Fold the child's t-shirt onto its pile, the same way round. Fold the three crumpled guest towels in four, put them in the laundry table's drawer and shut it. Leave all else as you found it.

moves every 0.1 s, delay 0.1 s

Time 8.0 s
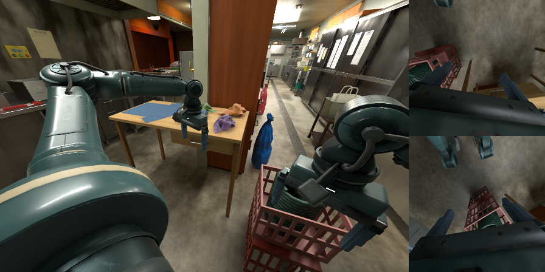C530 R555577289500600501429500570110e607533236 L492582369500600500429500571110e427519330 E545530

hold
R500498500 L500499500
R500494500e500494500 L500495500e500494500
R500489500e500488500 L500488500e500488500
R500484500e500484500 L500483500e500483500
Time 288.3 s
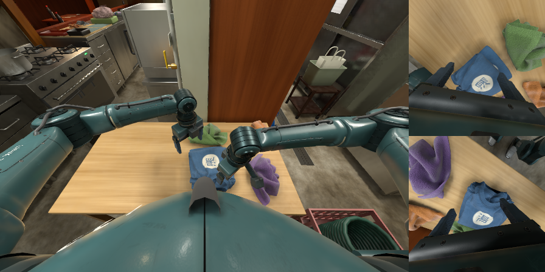C549 R524622306500599516421510439100e599559298 L489621338500600499579500562100e422563304 E500549

R483503498502516503500e484508507 L519505506500516500500
R484504497503515503500e485509506 L520505505500516500500
R486504498503515503500 L520506504500515500500
R487504498503515503500 L518506504500514500500
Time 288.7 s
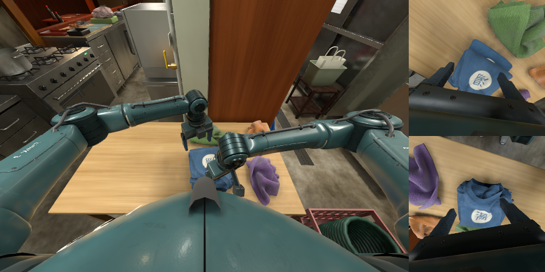C549 R517624305499598520409508460100e592562301 L497624340499600499591501541100e431564306 E500549

R488505499502514503500 L516507503500514500500
R490506499502513503500 L514508502500514500500
R493507499502512502500 L511509502501513499500
R495509500502511502500 L508510501501511499500
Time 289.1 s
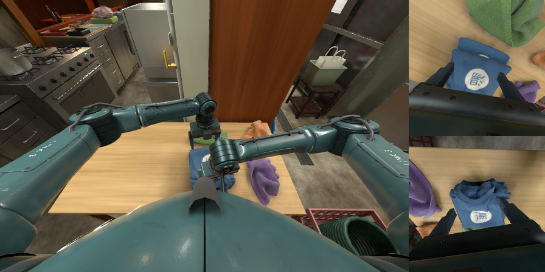C549 R513626305500597523402505480100e587567301 L503627341500600500598500521100e437565307 E500549

R496515501 L505515500500507500500
R497521501 L504520500
R498524502500500500500 L502523500
R498523503 L501522500
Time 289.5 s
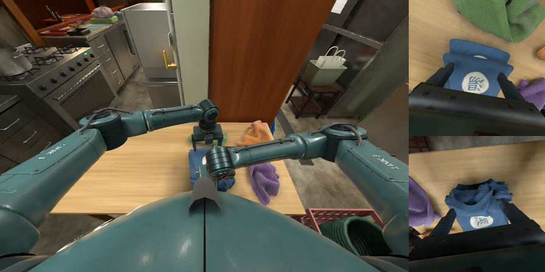C549 R512635305500597524401504486100e586573300 L505635341499600500599501514100e441568306 E500549

R499515501 L501514499
hold
hold
L499500500
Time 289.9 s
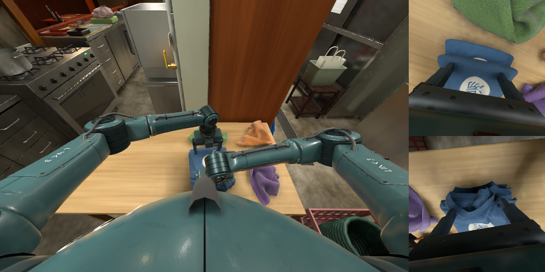C549 R511639306500597524401504486100e585574299 L505639341500600500599501515100e441570305 E500549

hold
R500500501 L500501500
R500501501 L500502500
R500501500500501501500 L500502500500500499500
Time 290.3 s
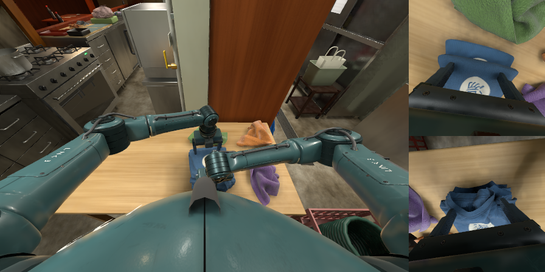C549 R511639306500597524401504486100e585574299 L505639341500600500599500515100e441570305 E500549

L500502500
R500500500 L500502500
R500501501
L500502500
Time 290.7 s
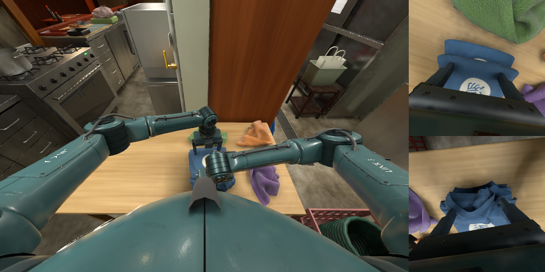C549 R511639306499597524401503486100e586575299 L505640341500600500599500515100e441571305 E500549

R500502500
L500502500
R500501500
R500501501 L500502500
